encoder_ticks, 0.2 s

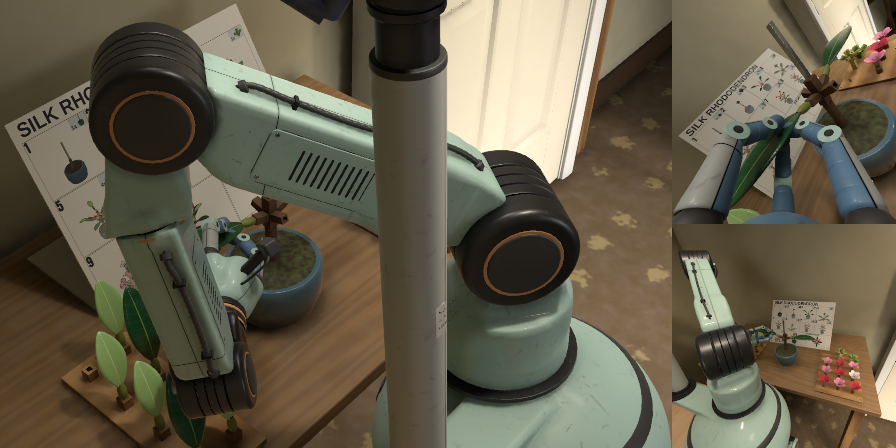R joints -51 52 136 -83 90 -8, 343 62 182, 69 -72 -5, -27 -19 -94, 0, tips 0 -8 146, 0 7 141, -8 3 146. Torso joints 309. Base. Camera -371 667 1016, 49 -56 -66, -75 -66 0
1468,2635,3591,1103,3070,1953,0,0,-8,146,0,7,141,-8,3,146,309,0,0,2048

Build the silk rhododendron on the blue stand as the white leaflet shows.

1473,2636,3597,1094,3070,1956,23,1,15,131,-15,-7,127,18,-11,125,309,0,0,2048
